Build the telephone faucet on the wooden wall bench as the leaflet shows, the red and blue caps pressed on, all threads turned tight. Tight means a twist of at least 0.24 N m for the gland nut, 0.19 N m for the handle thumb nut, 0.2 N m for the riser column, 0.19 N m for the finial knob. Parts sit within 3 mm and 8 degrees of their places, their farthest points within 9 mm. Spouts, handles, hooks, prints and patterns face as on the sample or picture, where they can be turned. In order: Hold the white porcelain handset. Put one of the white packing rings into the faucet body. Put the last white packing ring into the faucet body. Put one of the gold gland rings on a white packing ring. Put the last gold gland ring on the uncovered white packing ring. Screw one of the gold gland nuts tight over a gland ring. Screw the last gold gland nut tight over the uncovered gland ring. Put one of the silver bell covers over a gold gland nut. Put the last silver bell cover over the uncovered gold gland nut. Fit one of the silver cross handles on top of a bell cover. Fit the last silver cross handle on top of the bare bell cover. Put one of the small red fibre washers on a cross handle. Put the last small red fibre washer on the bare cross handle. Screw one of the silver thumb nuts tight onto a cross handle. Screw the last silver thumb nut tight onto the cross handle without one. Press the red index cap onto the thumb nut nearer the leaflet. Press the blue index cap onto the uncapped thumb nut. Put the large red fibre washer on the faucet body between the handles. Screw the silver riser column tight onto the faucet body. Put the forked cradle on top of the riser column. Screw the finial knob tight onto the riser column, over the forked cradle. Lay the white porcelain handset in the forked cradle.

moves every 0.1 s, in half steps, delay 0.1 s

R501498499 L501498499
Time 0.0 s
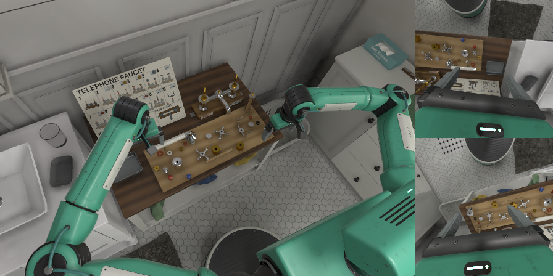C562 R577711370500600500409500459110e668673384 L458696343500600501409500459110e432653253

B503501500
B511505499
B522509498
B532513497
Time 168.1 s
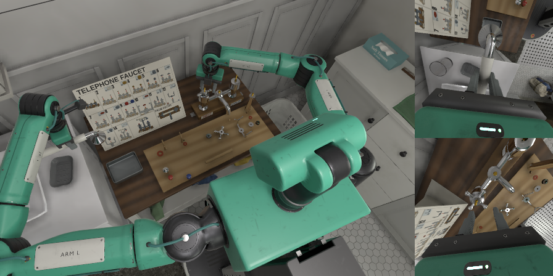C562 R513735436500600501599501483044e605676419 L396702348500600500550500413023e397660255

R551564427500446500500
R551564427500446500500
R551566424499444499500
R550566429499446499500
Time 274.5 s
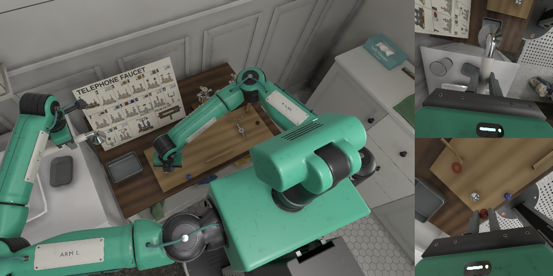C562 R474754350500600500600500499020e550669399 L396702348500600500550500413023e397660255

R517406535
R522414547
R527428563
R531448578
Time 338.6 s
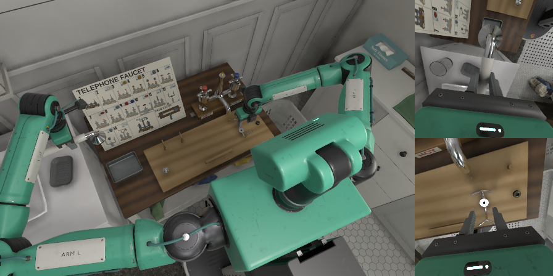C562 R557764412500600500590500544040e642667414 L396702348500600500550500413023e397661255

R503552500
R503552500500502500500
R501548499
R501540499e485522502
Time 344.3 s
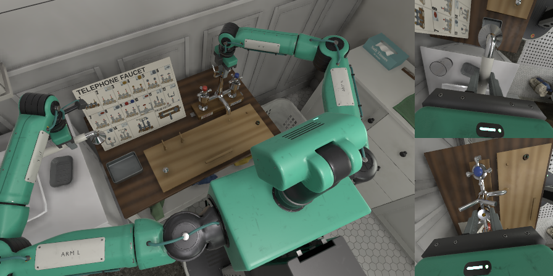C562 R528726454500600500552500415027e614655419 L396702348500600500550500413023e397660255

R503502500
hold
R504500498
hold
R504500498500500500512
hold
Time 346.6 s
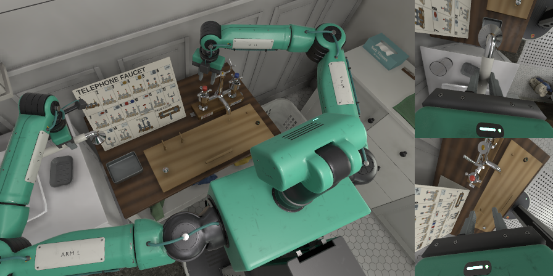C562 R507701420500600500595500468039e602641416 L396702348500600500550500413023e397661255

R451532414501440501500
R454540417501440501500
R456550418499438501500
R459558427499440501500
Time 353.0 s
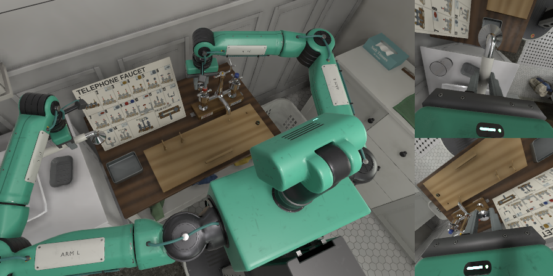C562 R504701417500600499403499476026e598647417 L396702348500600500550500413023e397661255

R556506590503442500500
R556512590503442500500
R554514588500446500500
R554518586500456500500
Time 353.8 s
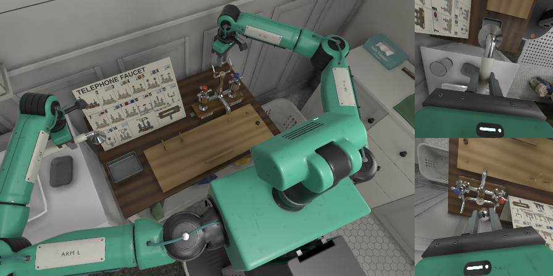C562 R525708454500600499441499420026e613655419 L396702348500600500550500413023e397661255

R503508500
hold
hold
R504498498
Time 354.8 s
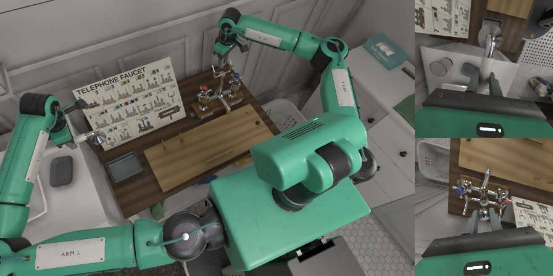C562 R526711456500600500441500419026e614657419 L396702348500600500550500413023e397661255

R510512493
R511518491
R510522493501500499500
R507524495
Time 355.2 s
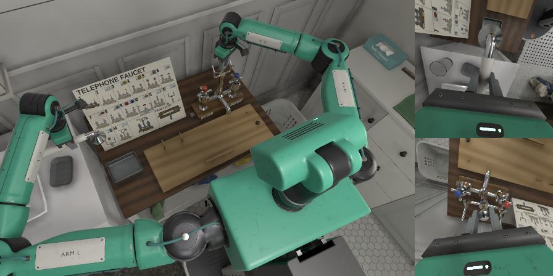C562 R528715454500600500441500419026e615658419 L396702348500600500550500413023e397661255

R503522497
R503520497
R504514498
R504508498
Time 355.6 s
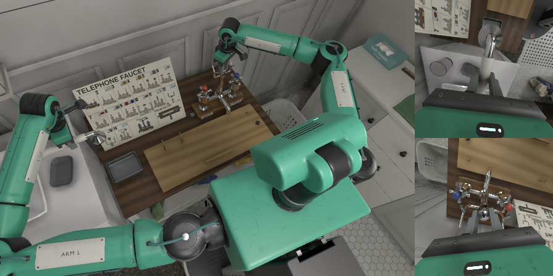C562 R528720454501600500441501419026e615660419 L396702348500600500550500413023e397661255

hold
hold
hold
R503504497499548501500
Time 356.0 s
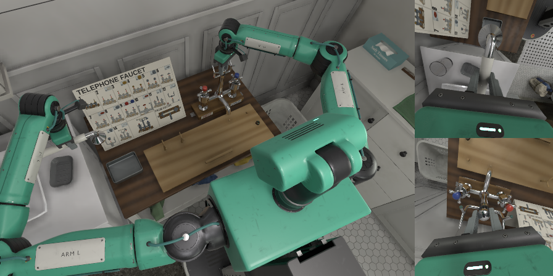C562 R528720454501600501441501419026e615661419 L396702348500600500550500413023e397661255

R503504497499596501500
R503504497499612501500
R503502497499616501500e494496500
R503502497499618501500
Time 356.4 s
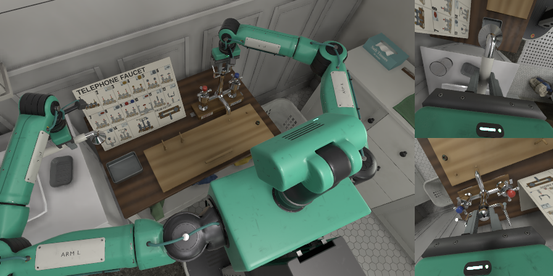C562 R528720454501600500401501486026e615660419 L396702348500600500550500413023e397661255

R503502497500616500500
R503502497500614500500
R503502497500616500500
R503502497500616500500
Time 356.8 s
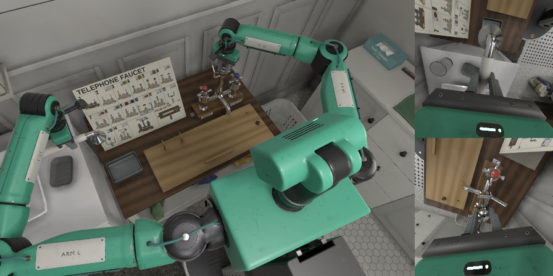C562 R528720454501600500419500559026e615660419 L396702348500600500550500413023e397661255

R503502497500616500500
R503502497500616500500e494496500
R503502497500616500500
R503502497500616500500
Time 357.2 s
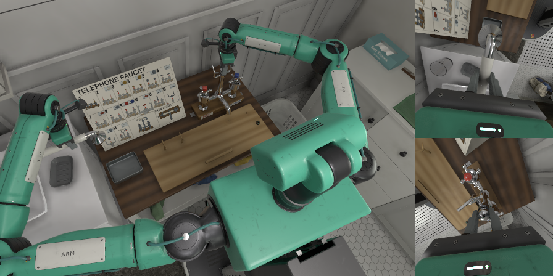C562 R528720454500600500505500600026e615658419 L396701348500600500550500413023e397660255

R503502497500616500500
R503502497499614499500
R503502497499616499500e489494500
R503500497499616499500
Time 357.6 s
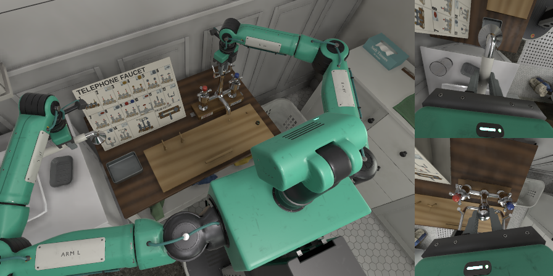C562 R528720454499600500573500568026e615658419 L396702348500600500550500413023e397660255

R504500496499616499500
R504500496499614499500
R504500496499614499500
R504500496499616499500e489494500
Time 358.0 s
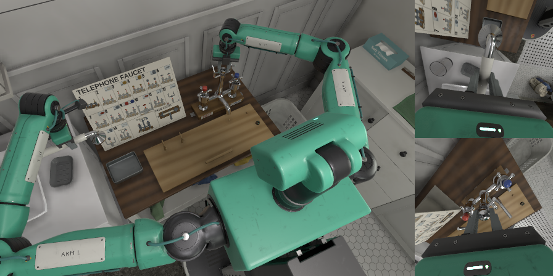C562 R528720455500600501599501487026e616656419 L396702348500600500550500413023e397661255

R503500494499616499500
R503500494499616499500
R503500494497614500500
R503500494497614500500e486490501
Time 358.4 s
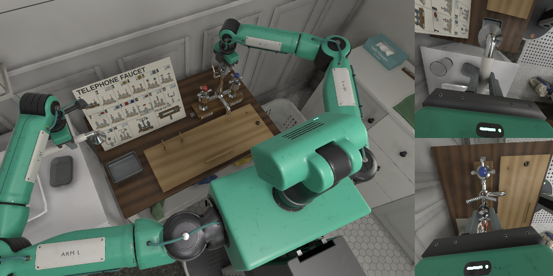C562 R528721455500600501553501415026e615655419 L396702348500600500550500413023e397660255

R501500496497606500500
R501500496497566500500
R501500496497524500500
hold
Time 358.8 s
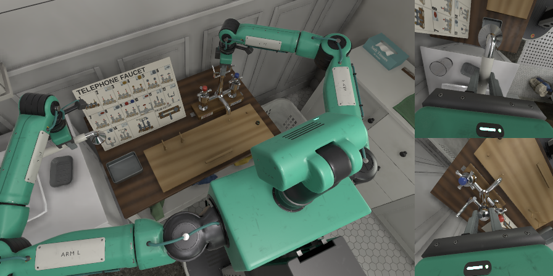C562 R528721454500600501493501400026e615652418 L396702348500600500550500413023e397660255

hold
R501500496497498500510
hold
hold
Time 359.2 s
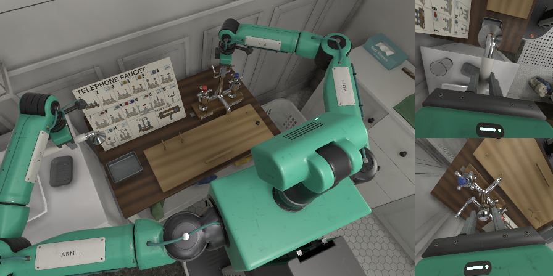C562 R528721454500600501493501400036e614652418 L396702348500600500550500413023e397660255

hold
R504498498499492501500
R504498498499456501500
R504498498500416500500
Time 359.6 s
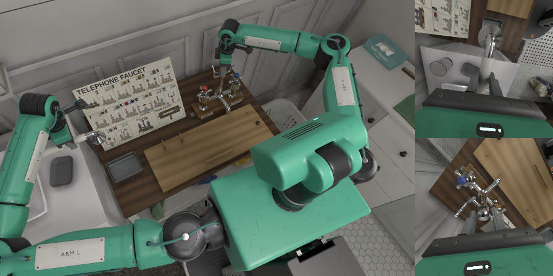C562 R528721454500600500500500400036e614653418 L396702348500600500550500413023e397660255

R503496500501396501500
R503498500501394501500
R504498498500394500500
R503498497500394500500
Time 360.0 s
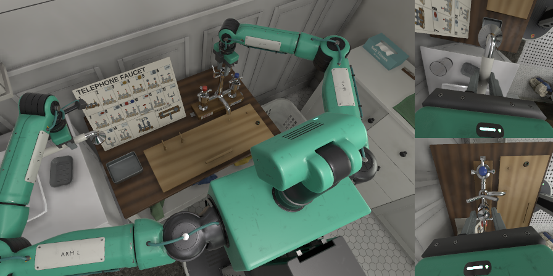C562 R528721454500600500570500429036e615655419 L396702348500600500550500413023e397660255

R503498497500394503500
R504498498499394501500e494502500
R504498498500394500500
R503496500501394501500
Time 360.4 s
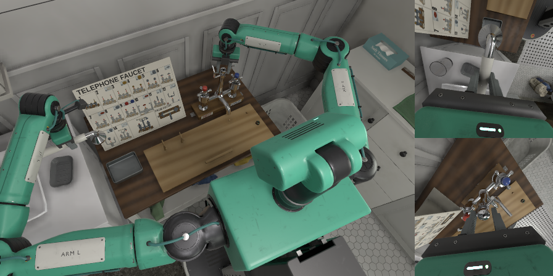C562 R528721454501600500599499513036e615656419 L396702348500600500550500413023e397661255

R503498500501394501500
R504498498499394501500
R504500498499394501500
R503498500501394501500
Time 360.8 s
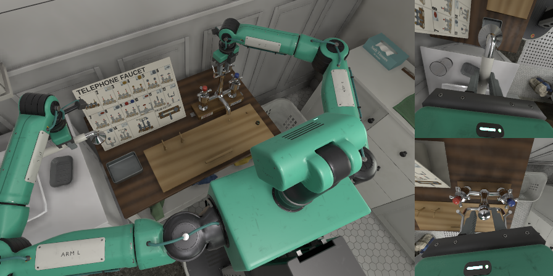C562 R528721454500600500558500581036e615658419 L396702348500600500550500413023e397661255

R501498499501394501500
R503498497500394500500
R504498498500394500500e494502500
R504498498499392501500
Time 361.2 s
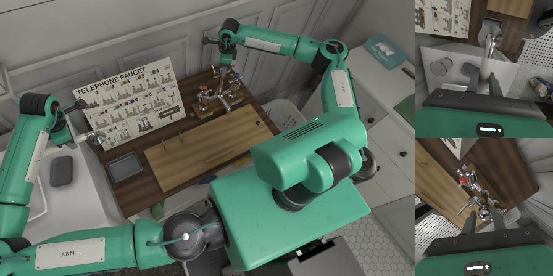C562 R528721454500600500491500600036e615659419 L396702348500600500550500413023e397661255

R504498498499392501500
R504498498500394500500
R503498500501396501500
R501498499501394501500
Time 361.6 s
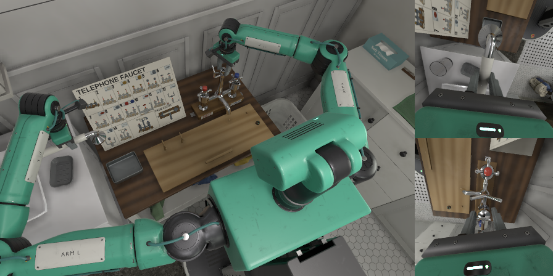C562 R528720454500600500421500562036e615660419 L396702348500600500550500413023e397660255

R503498497500394500500
R503498497500400500500e492496500
R504498498499438501500
R504496498500480500500
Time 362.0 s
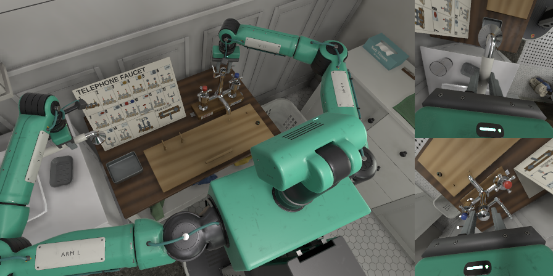C562 R528720454500600501400500491036e615660419 L396702348500600500550500413023e397661255

hold
R501498499500500500500
hold
R504500498500500500464
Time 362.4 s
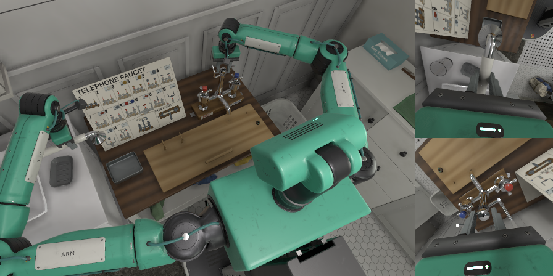C562 R528720454500600500401500488036e615660419 L396702348500600500550500413023e397661255

hold
hold
hold
R501498499500508500500
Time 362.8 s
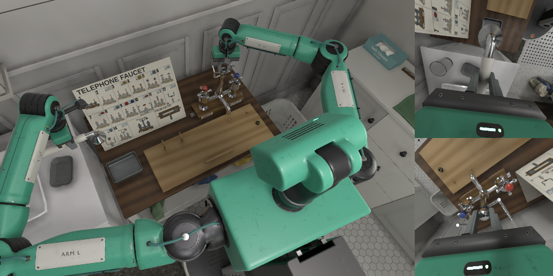C562 R528720454501600500401501488026e615660419 L396702348500600500550500413023e397661255

R501500499499546501500
R501500499499586501500
R503500500499604501500
R503500500500606500500
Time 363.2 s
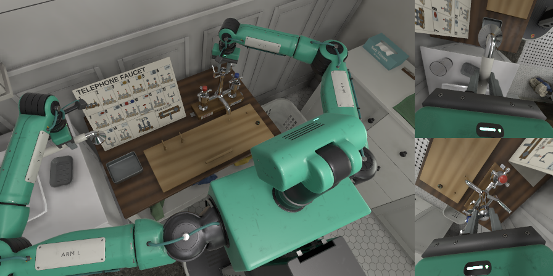C562 R528720454500600500409500541026e615660419 L396701348500600500550500413023e397661255

R503500500500606500500
R504500498500606500500
R504500498500608500500
R504500498500606500500e494494500
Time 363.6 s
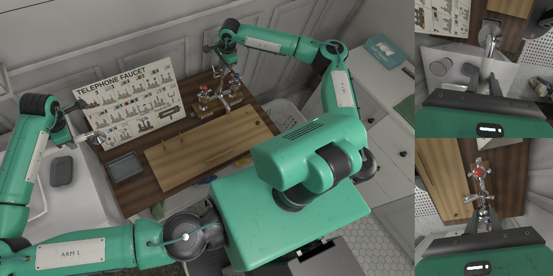C562 R528720454500600500468500595026e616659419 L396702348500600500550500413023e397661255

R504500498499606499500
R503500497499606499500
R503500497499608499500
R503500497499608499500
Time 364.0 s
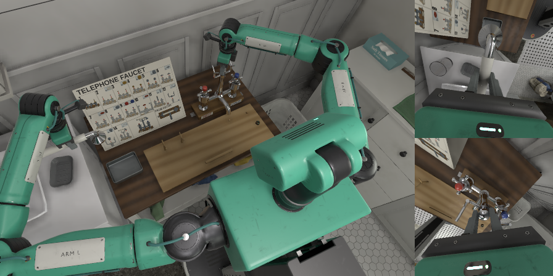C562 R528720454500600500538500592026e615658419 L396702348500600500550500413023e397660255

R503500497499606499500
R503502497497606500500e492496500
R503502497497606500500
R503502497497606500500
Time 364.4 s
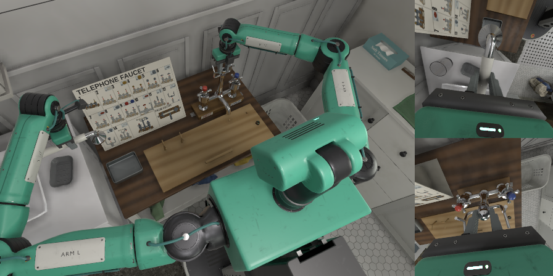C562 R528720455500600501593500536026e615657419 L396701348500600500550500413023e397660255

R503502497497606500500
R501502496497606500500
R501502496497606500500e489496500
R501502496497606500500
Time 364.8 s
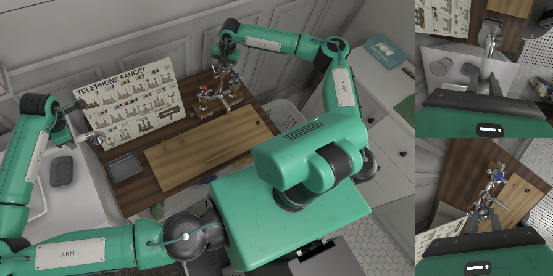C562 R528720455500600501585501447026e615655419 L396702348500600500550500413023e397660255

R501502496497606500500
R501502496497606500500
R501502496497606500500e493494499
R501502496497600500500
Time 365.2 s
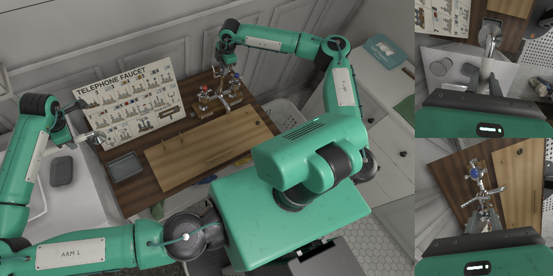C562 R528720455500600501529501404026e615654419 L396701348500600500550500413023e397661255

R501502496497560500500
R500502497496520502500
hold
hold
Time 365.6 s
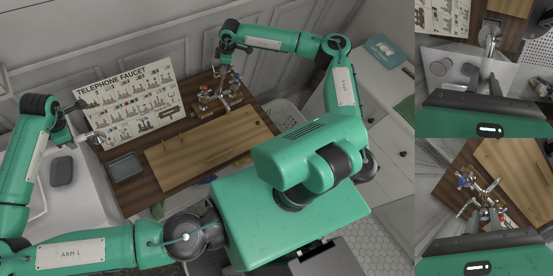C562 R528720454500600501492501400026e614653418 L396701348500600500550500413023e397661255

R500502497497498503510
hold
hold
hold
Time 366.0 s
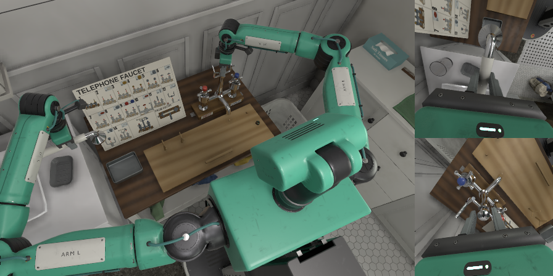C562 R528721454500600500492500400036e614653418 L396702348500600500550500413023e397661255

R506496497500476500500
R506498497500432500500
R504498498499402501500
R503498500500394503500
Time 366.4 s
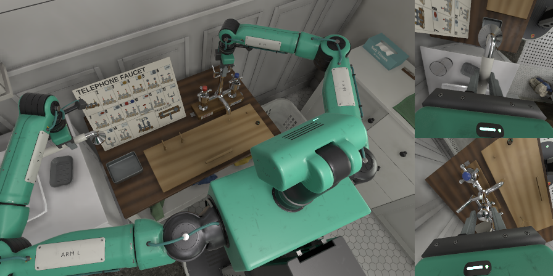C562 R528721454500600500526500404036e615654419 L396701348500600500550501413023e397661255

R503498500501394501500
R503498497501394501500
R503498497501394501500e494502500
R504498498501394501500
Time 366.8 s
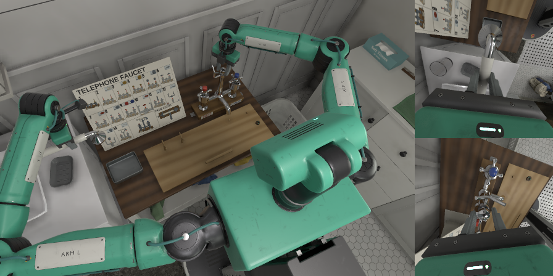C562 R528721454500600500588500453036e615656419 L396702348500600500550500413023e397661255

R503498500501394501500
R503500500501394501500
R503498500500394500500
R504498498500394500500
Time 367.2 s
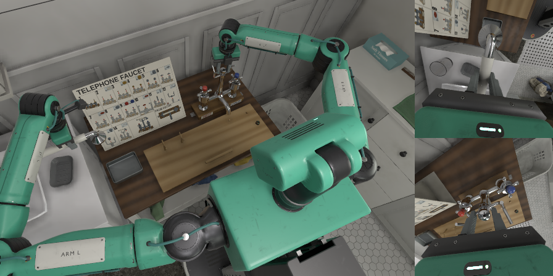C562 R528721454500600500595500532036e615657419 L396702348500600500550500413023e397661255

R503498497500394503500
R504498498500394503500
R504498498501394501500e494500500
R504498498501394501500
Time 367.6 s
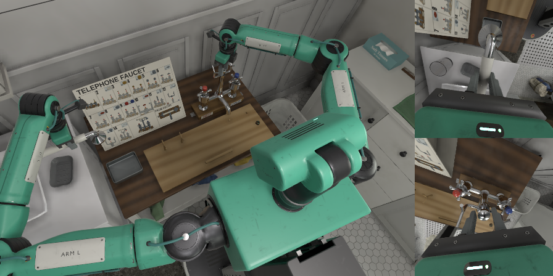C562 R528721454500600500542500591036e616659419 L396702348500600500550500413023e397661255

R501498499500394500500
R501498499500392500500
R503498497500394503500
R504498498500394503500
